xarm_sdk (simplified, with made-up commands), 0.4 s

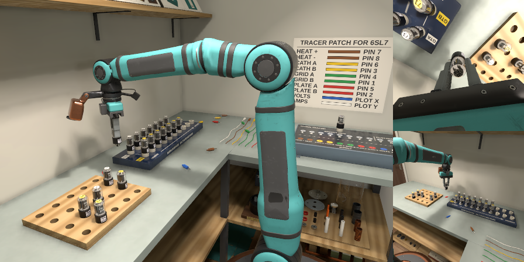R 633 -205 172, 0 0 -100, -56 83 0, 28. Base. Camera 227 745 514, 11 -94 -33, -99 -11 -2
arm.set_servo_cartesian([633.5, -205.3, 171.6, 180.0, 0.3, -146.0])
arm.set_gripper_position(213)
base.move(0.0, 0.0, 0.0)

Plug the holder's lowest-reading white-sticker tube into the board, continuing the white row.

arm.set_servo_cartesian([609.8, -317.4, 170.6, 180.3, -0.2, -142.7])
arm.set_gripper_position(0)
